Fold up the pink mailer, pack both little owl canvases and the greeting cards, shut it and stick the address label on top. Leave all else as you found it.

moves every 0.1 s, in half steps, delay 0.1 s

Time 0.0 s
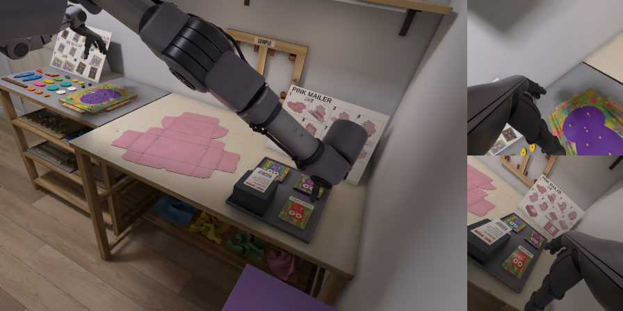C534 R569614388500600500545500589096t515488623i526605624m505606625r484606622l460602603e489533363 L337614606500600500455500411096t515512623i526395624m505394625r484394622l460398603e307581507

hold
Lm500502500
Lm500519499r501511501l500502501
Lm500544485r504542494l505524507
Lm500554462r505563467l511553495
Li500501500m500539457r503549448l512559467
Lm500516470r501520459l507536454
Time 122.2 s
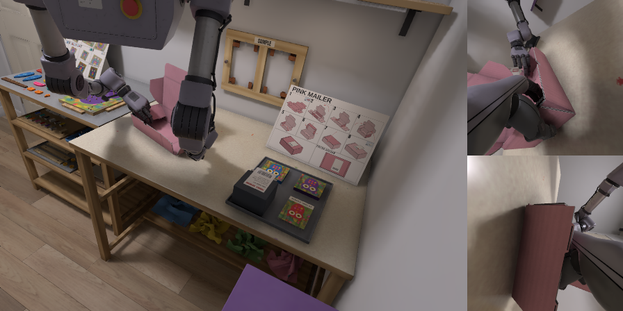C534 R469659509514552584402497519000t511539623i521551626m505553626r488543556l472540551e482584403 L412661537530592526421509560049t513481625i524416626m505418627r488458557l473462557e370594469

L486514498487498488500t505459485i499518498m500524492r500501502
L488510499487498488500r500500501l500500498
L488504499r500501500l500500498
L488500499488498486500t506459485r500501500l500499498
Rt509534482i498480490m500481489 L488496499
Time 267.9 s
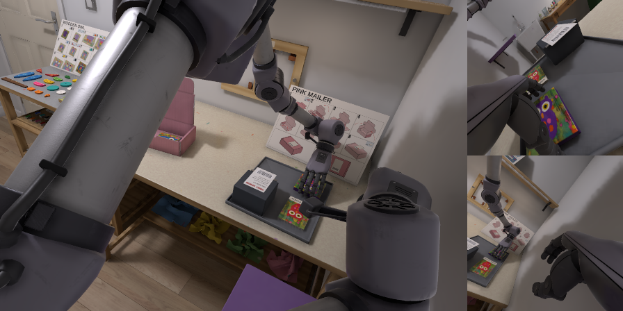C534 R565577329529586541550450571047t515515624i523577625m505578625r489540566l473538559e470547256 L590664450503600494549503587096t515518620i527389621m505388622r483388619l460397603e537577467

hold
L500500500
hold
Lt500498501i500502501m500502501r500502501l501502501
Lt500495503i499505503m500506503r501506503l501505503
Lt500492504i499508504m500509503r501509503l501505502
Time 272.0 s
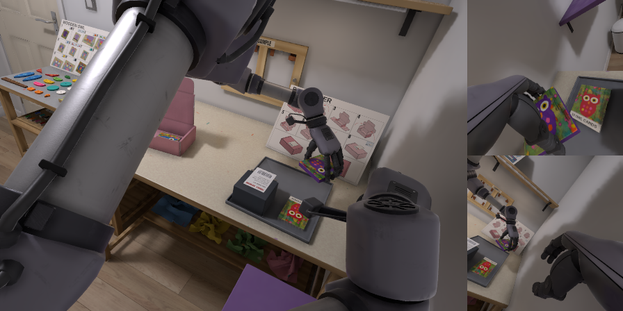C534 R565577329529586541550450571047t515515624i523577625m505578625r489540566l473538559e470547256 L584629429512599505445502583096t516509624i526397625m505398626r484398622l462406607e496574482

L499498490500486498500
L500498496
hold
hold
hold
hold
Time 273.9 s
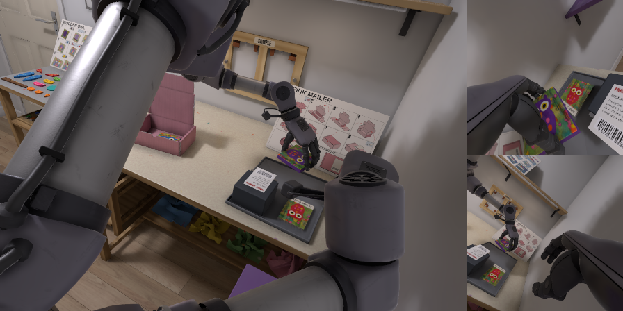C534 R554577344523586545540450577047t515515624i523577625m505578625r489540566l473538559e470547259 L560629445511599507431502572096t515509624i526397625m505398626r484397622l462406607e464574485

Li499522504r499506501 B438511568
Li499522504r499507501 B435511572
Li499522504r499507501 B431511576
Li499522504r499507501 B432511575
Li499522504r499507501 B433511574
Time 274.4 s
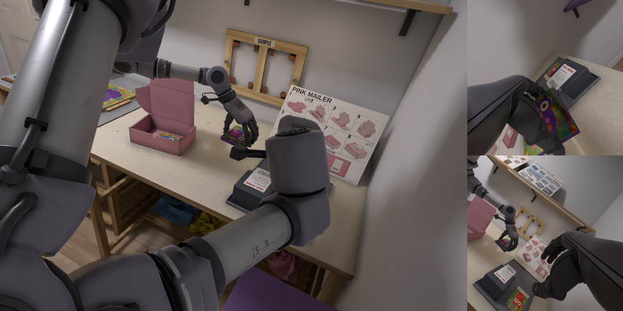C534 R524577371509587549516450585047t515515624i523577625m505578625r489540566l473538559e469547265 L500629469509599510413503550096t515509624i526397625m505398626r484398622l462406607e404574482

Lt502460502i499522504r499507501 B436511571
Li499522504r499507501 B439510567
Li499522504r499507501 B447509558
Li499522504r499507501 B455508550
Li499522504r499507502 B463507542
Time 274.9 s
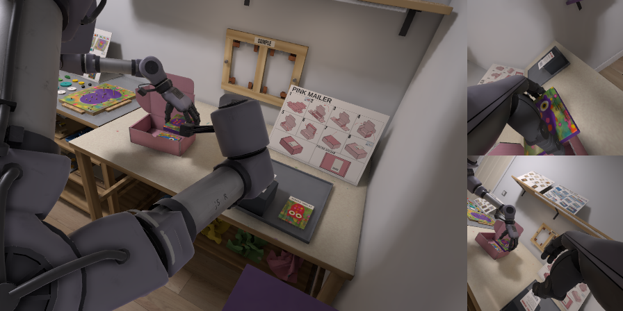C534 R500577384499586550498450586047t515515624i523577625m505578625r489540566l473538559e466547270 L456629476507599512405503531096t515509624i526397625m505398626r484398622l462406607e353574466

Li499522504r499508502 B473506531
Li499522504r499508502 B483504519
Li499522504r499507501
Li499522504r499506501
Li499522504r499506501
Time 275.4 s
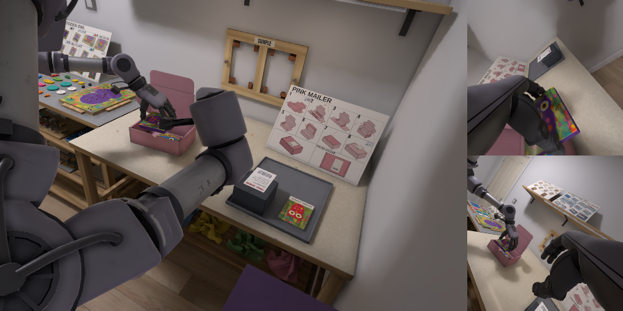C534 R492577388496586550493450586047t515515624i523577625m505578625r489540566l473538559e466547271 L443629476506599512403503525096t515509624i526397625m505398626r484398622l462406607e340574460

Li499522504r499507501
Li499522504r499507501
Li499522504r499507501
Li499522504r499507501
Li499522504r499507501
Li499522504r499507501
Li499522504r499508502
Li499522504r499508502
L499500510i500522504r499507502
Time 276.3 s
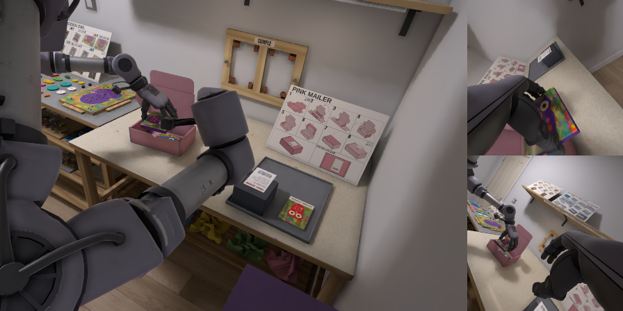C534 R492577388495586550493450586047t515515624i523577625m505578625r489540566l473538559e466547271 L443629476506599512403502525096t515509624i526397625m505398626r484398622l462406607e341574460

L495502526i500522504r499507501
L491504541i500522504r499506501
L487506553500498500500i500522504r499506501
L489506553i500522504r499507501
L492506545i500522504r499507501
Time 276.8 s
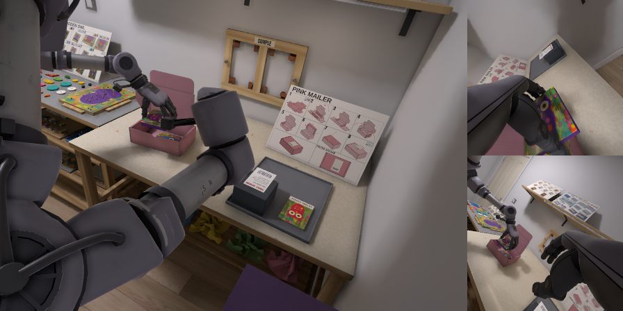C534 R492577388495586550493450586047t515515624i523577625m505578625r489540566l473538559e466547271 L441630485505599512403502524096t515509624i526397625m505398626r484397622l462406607e340570467

L495504528i500522504r499507501
Li500522504r499507501
Li500522504r499507501
Li500522504r499507501
Li500522504r499508502
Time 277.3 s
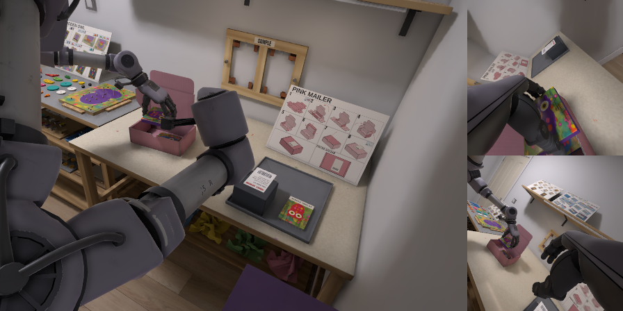C534 R492577388495586550493450586047t515515624i523577625m505578625r489540566l473538559e466547271 L440630490506599512403502524096t515509624i526397625m505398626r484398622l462406607e340569469

Lt502461503i500522504r499508502
Li500522504r499508502
L502498500i500522504r499507501
Li500521504r499506501
Li500521504r499506501
Li500521504r499506501
Li500521504r499506501
L501504504i500522504r499507501
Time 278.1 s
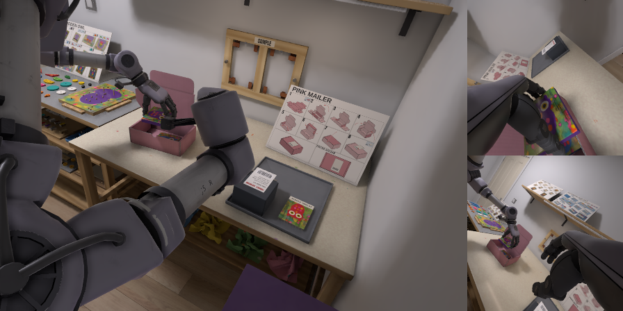C534 R492577388495586550493450586047t515515624i523577625m505578625r489540566l473538559e466547271 L440630490506599512403502524096t515510624i526397625m505398626r484398622l462406607e340569469

L508518517i500522504r499507501
L514536532i500521504r498507501
L521558545i500521504r498507501
L518576549i500521504r498507501
L514584534i500521504r498507501
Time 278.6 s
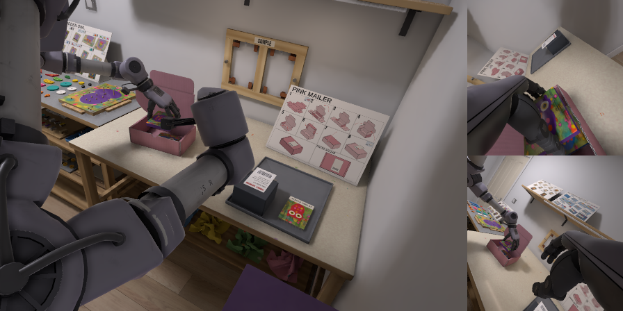C534 R492577388496586550493450586047t515515624i523577625m505578625r489540566l473538559e466547271 L443642499505599512403503524096t515510624i526397625m505398626r484398622l462406607e350575468

L506586515i500521504r498507501
L502576502i500521504r498507501
L500560500i500521504r498507502
L500540502i500521504r498507502
L500524500t502461503i500521504r498507502
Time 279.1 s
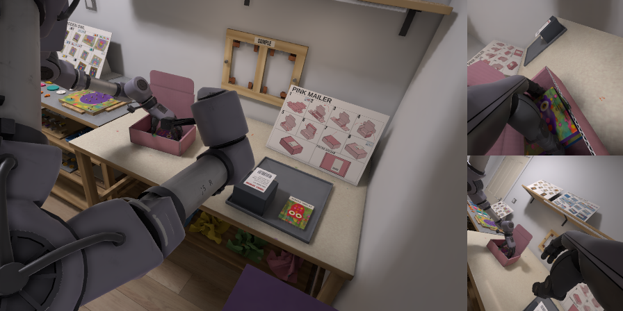C534 R492577388496586550493450586047t515515624i523577625m505578625r489540566l473538559e466547271 L444659501506599512403503524096t515510624i526397625m505398626r484398622l462406607e360580463

L498510500i500521504r498506501
L498504500i500521504r498506501
Li500522504r498506501
Li500522504r498506501
Lt501473503i500515503m500511500r499504501
Lt500492502i500504501m500503500r500501500
Lt500501500i500499500m500499500r500499500
Ll500499500
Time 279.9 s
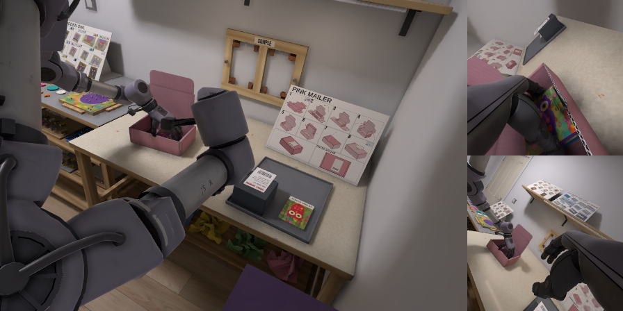C534 R492577388495586550493450586047t515515624i523577625m505578625r489540566l473538559e466547271 L444661501506599512403503524096t515511623i526396625m505398625r484397622l462406607e360581463

Li500499500m500499500r500499500
Lt500499500m500499500r500499500l500499499
Lt500502500i500498499m500497500r500497499l499497499
Lt500506497i501493496m500494498r499493497l498492496
Lt500507497i501492496
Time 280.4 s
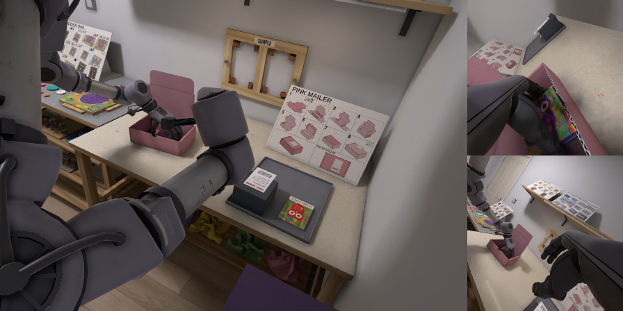C534 R492577388495586550493450586047t515515624i523577625m505578625r489540566l473538559e466547271 L444661501506599512403503524096t515514622i526394624m505395625r484394622l462405607e360581463

Lt500503498i501492495m500496498r500497499
Li500498498l499496498
Li500500499l499496498
Lt500499501l499496498
Lt500499500l499497498
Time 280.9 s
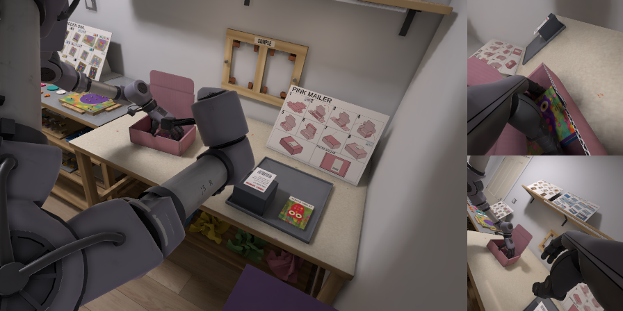C534 R492577388495586550493450586047t515515624i523577625m505578625r489540566l473538559e466547271 L444661501506599512403502524096t515517621i526393624m505389623r483390620l460396602e360581463

Lt500499500
Ll500499499
Lr500500499
hold
hold
L500478500t500498501i500499500m500502501r500501501l500502501
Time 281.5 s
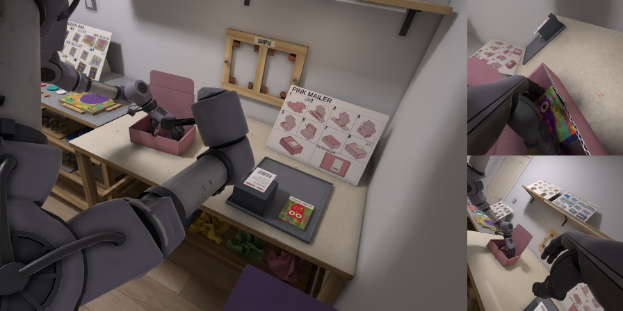C534 R492577388495586550493450586047t515515624i523577625m505578625r489540566l473538559e466547271 L444661501506599512403502524096t515516621i526394624m505389623r483390619l459394600e360581463

L498452498t500497501i500501500m500501500r500503502l501503502
L497424496t500491502i500504501m500502500
L496410487t500484503i499508502m500504500
L489402472t500501501i500498500m500501501
L487412456498498500500
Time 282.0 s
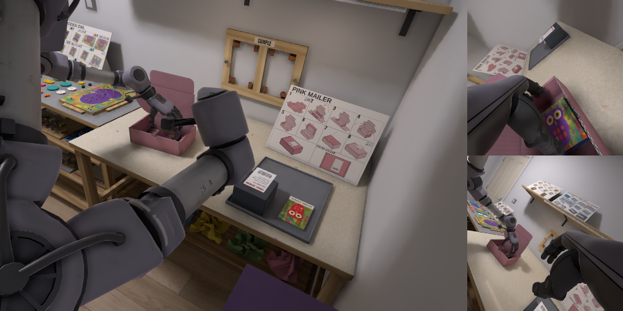C534 R492577388495586550493450586047t515515624i523577625m505578625r489540566l473538559e466547271 L443639496505599513403502524096t515509624i526397625m505393624r484393621l460397602e349575467

L512432439494494501500m500500501
L545458433490490501500
L575480435486486502500
L588496442484484502500
L593504451484484502500
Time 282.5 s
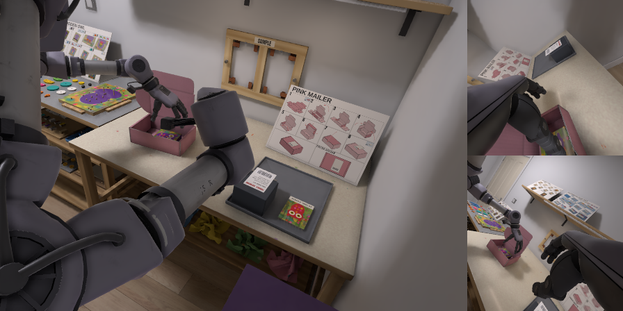C534 R492577388496586550493450586047t515515624i523577625m505578625r489540566l473538559e466547271 L458632481503600503401503512096t515513623i526394624m505393625r484393621l460397602e355580460

L593506453484486502500
L580506460488488502500
L563504468490490503500
L537502480494494501500
hold
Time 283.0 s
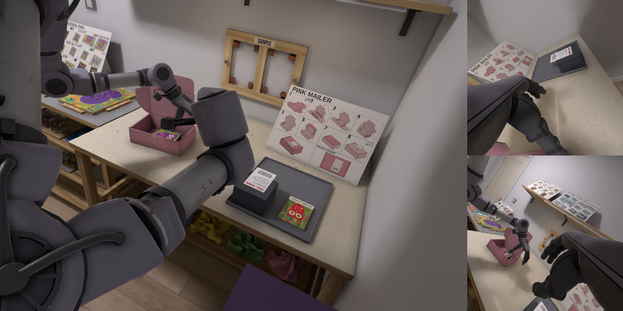C534 R492577388496586550493450586047t515515624i523577625m505578625r489540566l473538559e466547271 L474633472501600494400501504096t515513623i526394624m505393625r484393621l460397602e375587450

hold
hold
B501500499
B505496492
L500500500 B514489479
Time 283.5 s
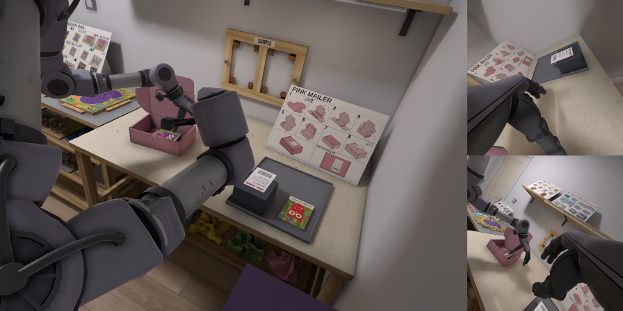C534 R493577386496586550494450586047t515515624i523577625m505578625r489540566l473538559e466547271 L476633471501600494400502505096t515513623i526394624m505393625r484393621l460397602e376587450

B525481464
B534473450
B541467439
B546463431
B549461426
